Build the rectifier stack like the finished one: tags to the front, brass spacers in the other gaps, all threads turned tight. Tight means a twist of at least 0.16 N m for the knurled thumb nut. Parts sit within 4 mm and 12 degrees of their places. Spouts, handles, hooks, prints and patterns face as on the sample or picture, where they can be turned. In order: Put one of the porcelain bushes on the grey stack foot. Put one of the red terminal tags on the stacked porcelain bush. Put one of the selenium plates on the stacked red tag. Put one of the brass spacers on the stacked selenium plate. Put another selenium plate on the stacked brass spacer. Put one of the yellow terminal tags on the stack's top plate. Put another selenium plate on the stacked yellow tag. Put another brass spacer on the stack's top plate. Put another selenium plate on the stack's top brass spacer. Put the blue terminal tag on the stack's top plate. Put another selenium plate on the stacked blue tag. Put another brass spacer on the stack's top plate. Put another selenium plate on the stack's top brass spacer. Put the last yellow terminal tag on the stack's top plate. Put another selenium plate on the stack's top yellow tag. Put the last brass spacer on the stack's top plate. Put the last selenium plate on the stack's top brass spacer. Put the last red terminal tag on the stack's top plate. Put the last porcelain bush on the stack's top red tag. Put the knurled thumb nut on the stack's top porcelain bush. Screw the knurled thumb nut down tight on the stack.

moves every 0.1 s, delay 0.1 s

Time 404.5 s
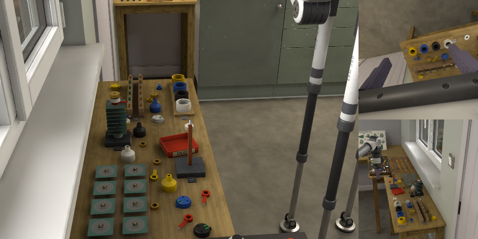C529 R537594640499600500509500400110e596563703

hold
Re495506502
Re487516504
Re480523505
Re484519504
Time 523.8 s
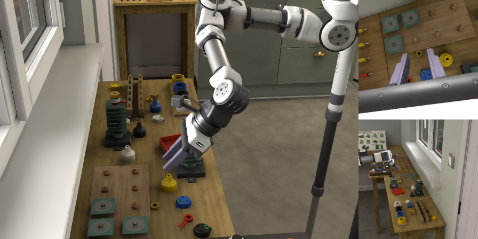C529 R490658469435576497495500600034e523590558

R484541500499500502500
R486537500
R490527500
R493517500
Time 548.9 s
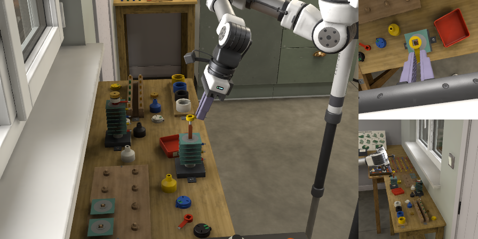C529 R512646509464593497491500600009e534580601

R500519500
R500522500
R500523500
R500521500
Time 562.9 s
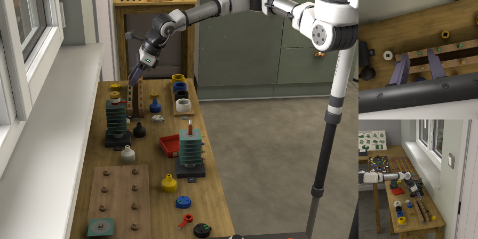C529 R455662607448585494489500599034e569596642

R475520540
R477526530500499499500
R480532516
R483534506
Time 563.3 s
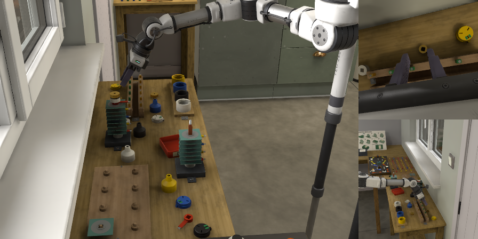C529 R445671622450586494488500599034e564604639

R488528500
R492519499501500500500
hold
R499503499
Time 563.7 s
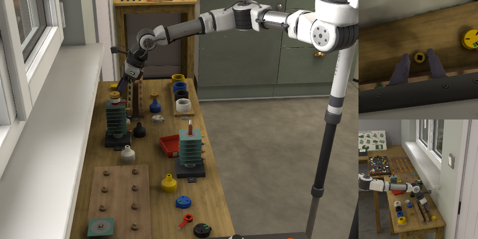C529 R440681622450587494488500599034e559611635

hold
hold
R500501500500498500500
R500503500500496500500
R500507500500494500500
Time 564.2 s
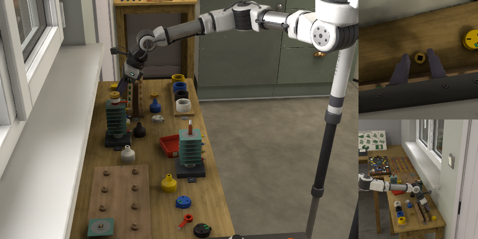C529 R440681622450586494488500599034e558612635

R500510500500494500500
R500510500500496500500
R500508500
hold
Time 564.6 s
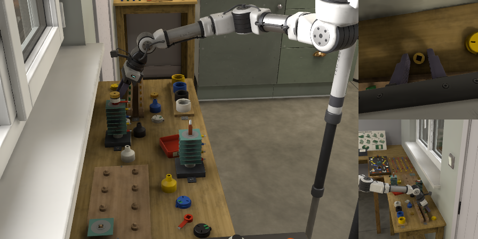C529 R440684623451587491480500598034e558615634

hold
hold
R500500500500500500479
hold
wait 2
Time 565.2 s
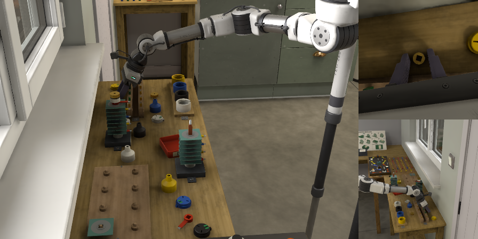C529 R440685622451587490480500598034e558615634

hold
hold
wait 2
R500497500500500500490
R501493499
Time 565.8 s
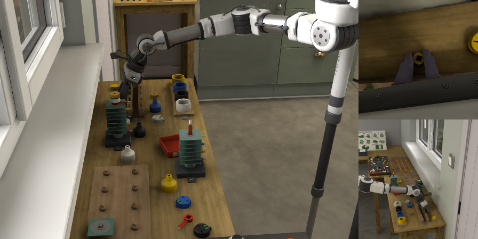C529 R440685622451587490480500598021e558615634

R503485497
R507478492
R511471483499498501500
R514469474499497501500
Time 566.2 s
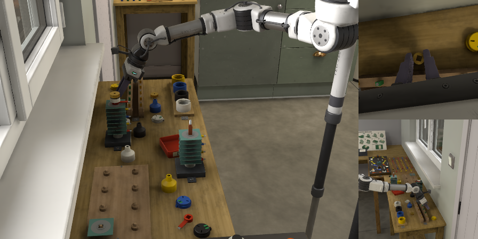C529 R442679620451586490480500598020e559612635

R517472464500496500500
R520477458500495500500
R523482453500494500500
R527484453499495500500
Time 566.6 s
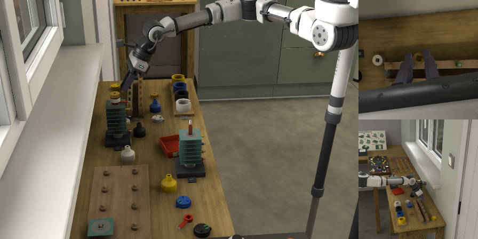C529 R449668605450586487474500597020e564604639

R528486452500495499500
R529486452500495499500
R528486452500495499500
R528486453499495500500
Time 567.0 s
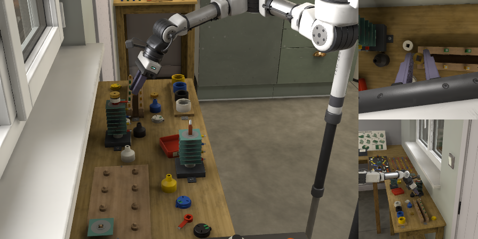C529 R461663586452586484468499595020e566597640

R528486452499495500500
R529486452500495500500
R528486452500495500500
R528486452500495499500
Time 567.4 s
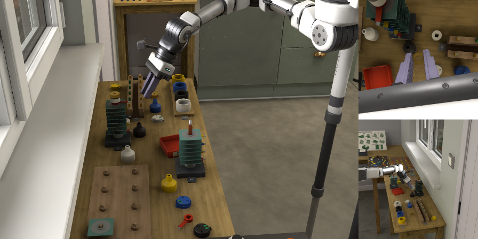C529 R472657567453586481462499592020e566591639

R528487451500496499500
R527487452500496499500
R527487452500496500500
R527486452500496500500
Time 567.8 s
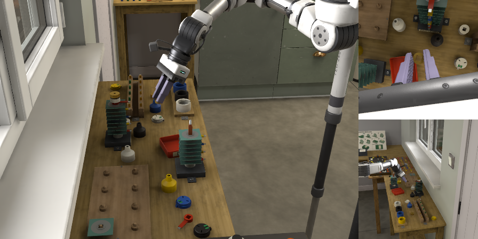C529 R483652548455586478456500590020e561586635

R528486451500496500500
R528487452500496499500
R527487452500496499500
R526487453500496499500
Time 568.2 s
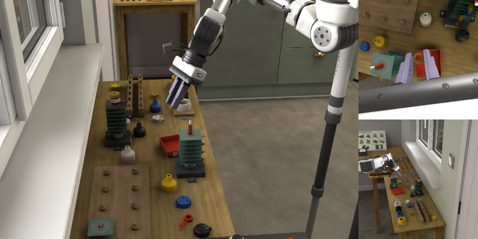C529 R494646528456587476452500588020e553582628

R525490455500496500500
R521494461500497500500
R515498472500497500500
R509500483e492495487
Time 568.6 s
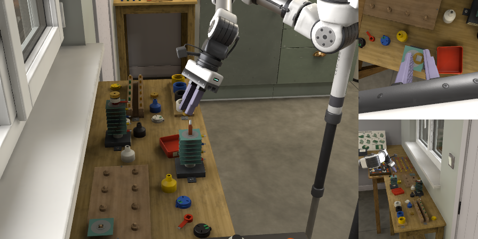C529 R503643511458587474447500585020e544578616

R504501493
hold
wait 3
R500502500
R500504500
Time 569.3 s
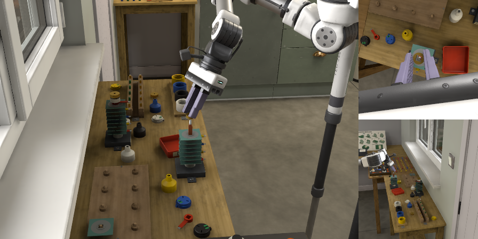C529 R505643508458587473446500584020e542577613

R500508499
R501511499
R501515500
R500518500
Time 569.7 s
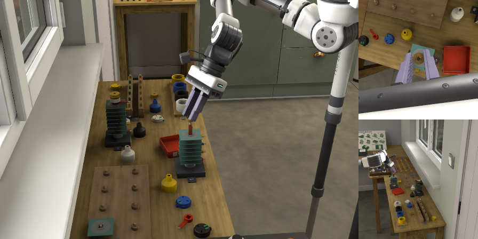C529 R505646508458587474446500584020e541579612

R500520500
R500520500
R500515500
R500510500
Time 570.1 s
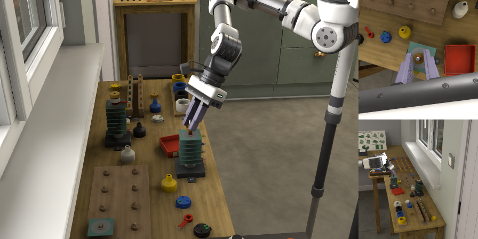C529 R505653508458587473446500584020e539583612

hold
hold
hold
R500500500500501500512
hold
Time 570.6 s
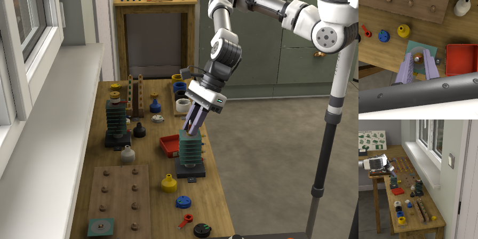C529 R505656508458587473446500584020e539584612

hold
hold
hold
hold
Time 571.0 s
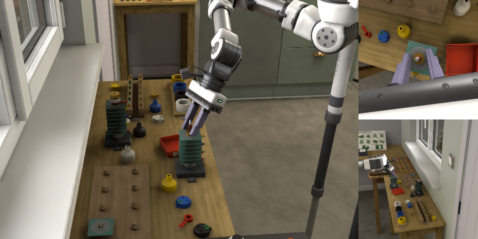C529 R505656508458587474447500585032e539584612

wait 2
R503495502
R507487505
R512476508
R515469507
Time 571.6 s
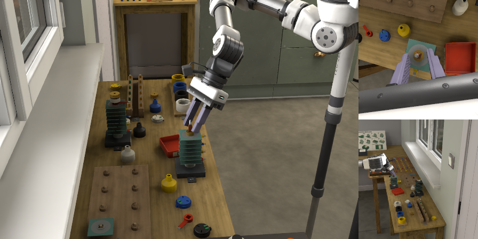C529 R507653509458587474447500585032e540583613

R508469498500502501500
R498476486499503501507
R483487470499505501500
R472495459499506501512
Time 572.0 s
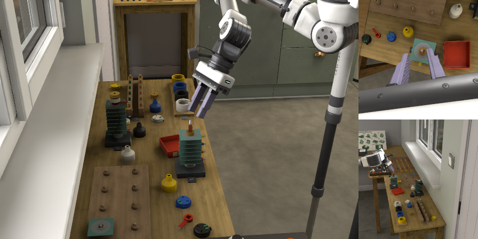C529 R509642507456586474449500586032e542577613

R467500453500507501500e472499447
R466501452500507501517
R466500452500508502500
R466501452499508502521
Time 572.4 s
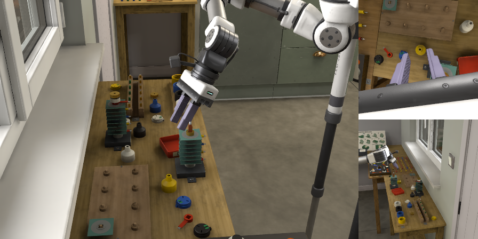C529 R496641489453586478458500591032e532576594

R466501452499507502500
R465501452499507502521
R465500452499507502500
R465501452499507502506
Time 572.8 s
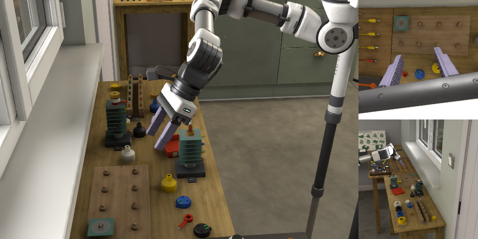C529 R482641469449584483468500595059e525580572

R466502453500507503500
R467505455500507503500
R469512463500507502500
R472522474499506502500
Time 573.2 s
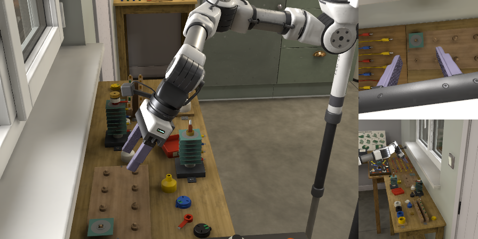C529 R469642451446583488477500597065e525585548

R476534486499505502500
R479542494500505502500
R480547498500505502500
R481547499500505502500
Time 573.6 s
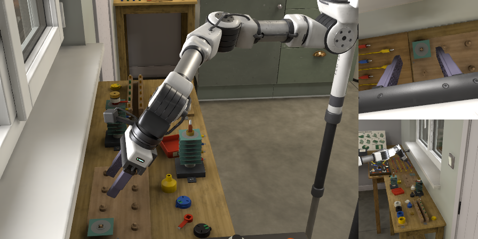C529 R460656445444582492485500599065e527595535

R482545500499505502500
R484540500499504501500
R488530499500503501500
R493519499
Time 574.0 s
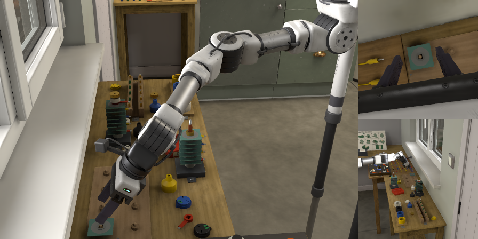C529 R453673445442581495491500600065e529606527

R497508500500501501500
hold
hold
hold
